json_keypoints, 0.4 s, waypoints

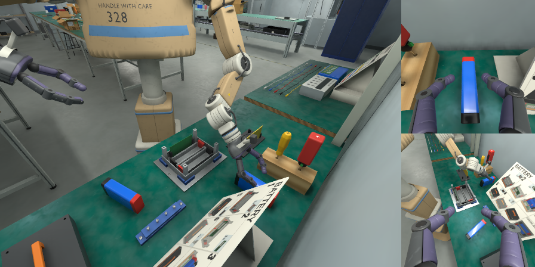R 444 -101 382, -19 74 -64, 97 25 0, 51, tips 0 -34 146, 0 33 147. L 510 381 96, 58 50 -64, 65 -76 0, 52, tips 0 35 146, 0 -34 147. Base. Camera 861 142 578, -77 9 -63, 11 99 2
{"right": {"points": [467.2, -190.0, 459.2, 409.9, -109.8, 382.1, 478.7, -92.0, 382.2], "thumb": [0.0, -34.2, 145.7], "index": [0.0, 33.5, 146.5]}, "left": {"points": [440.7, 320.6, 172.8, 533.8, 353.8, 95.8, 486.8, 408.1, 95.8], "thumb": [0.0, 34.6, 146.3], "index": [0.0, -33.8, 146.6]}, "base": [0.0, 0.0, 0.000]}

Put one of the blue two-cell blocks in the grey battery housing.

{"right": {"points": [467.1, -190.1, 459.2, 409.7, -109.9, 382.2, 478.6, -92.2, 382.2], "thumb": [0.0, -34.1, 145.5], "index": [0.0, 33.6, 146.4]}, "left": {"points": [439.9, 318.8, 152.2, 532.9, 352.0, 75.2, 486.0, 406.2, 75.3], "thumb": [0.0, 33.1, 146.3], "index": [0.0, -32.8, 146.6]}, "base": [0.1, -0.1, 0.000]}
